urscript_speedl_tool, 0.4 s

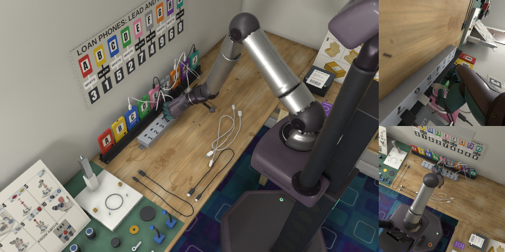R -102 1099 1039, -66 47 59, -53 25 -81, 5, tips 18 33 107, 18 59 108, 7 45 65, -10 42 58, -21 41 53. Base. Camera 1168, 0 76 65, 100 0 0

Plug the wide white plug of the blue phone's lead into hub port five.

speedl(in_tool([0.011, 0.003, 0.006, -0.02, 0.01, 0.03]), a=5)
rq_move(255)
set_thumb([0.000, 0.000, 0.000])
set_index([0.000, 0.000, 0.000])
set_middle([0.000, 0.000, 0.000])
set_ring([0.000, 0.000, 0.000])
set_little([0.000, 0.000, 0.000])
set_base([0.000, 0.000, 0.000])
